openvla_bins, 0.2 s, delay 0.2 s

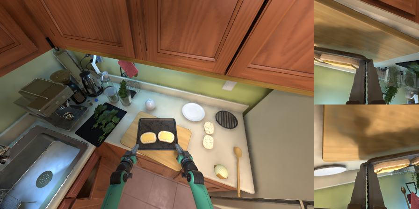R 135 274 759, -17 -27 95, -96 -18 -22, 2. L -135 276 757, 17 -26 95, -96 17 21, 2. Base. Head 0 52. Camera 1785, 0 -61 -79

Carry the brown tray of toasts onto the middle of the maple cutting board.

128 128 128 128 128 128 0 128 128 128 128 128 128 1 128 128 128 128 128
